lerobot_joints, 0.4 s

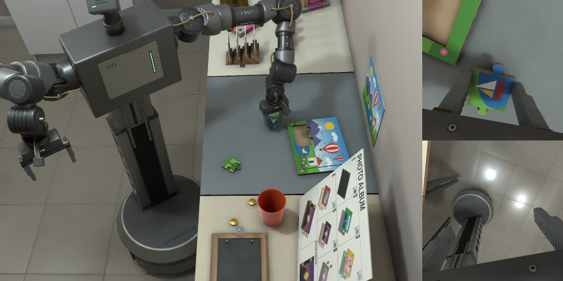R joints -18 141 38 114 -75 46 146, 414 -367 1418, 0 0 -100, 0 -100 0, 110. L joints 58 81 -99 117 -54 -21 -71, 281 492 949, -1 -1 -100, -18 -98 1, 55. Torso joints 933. Base. Camera 1416 -296 2557, -57 25 -78, 49 87 -8
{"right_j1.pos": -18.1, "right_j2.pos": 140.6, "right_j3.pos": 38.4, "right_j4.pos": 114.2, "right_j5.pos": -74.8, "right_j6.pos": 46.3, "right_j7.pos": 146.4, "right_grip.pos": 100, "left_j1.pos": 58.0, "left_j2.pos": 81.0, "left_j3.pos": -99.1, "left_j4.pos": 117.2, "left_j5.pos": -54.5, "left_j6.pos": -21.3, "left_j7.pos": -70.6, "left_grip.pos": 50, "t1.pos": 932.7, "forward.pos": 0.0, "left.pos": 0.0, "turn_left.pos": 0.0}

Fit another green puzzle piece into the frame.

{"right_j1.pos": -18.0, "right_j2.pos": 140.7, "right_j3.pos": 38.3, "right_j4.pos": 114.0, "right_j5.pos": -74.9, "right_j6.pos": 46.5, "right_j7.pos": 146.2, "right_grip.pos": 100, "left_j1.pos": 66.1, "left_j2.pos": 72.1, "left_j3.pos": -98.5, "left_j4.pos": 95.9, "left_j5.pos": -59.2, "left_j6.pos": -10.0, "left_j7.pos": -89.4, "left_grip.pos": 44, "t1.pos": 931.6, "forward.pos": 0.0, "left.pos": 0.0, "turn_left.pos": 0.0}
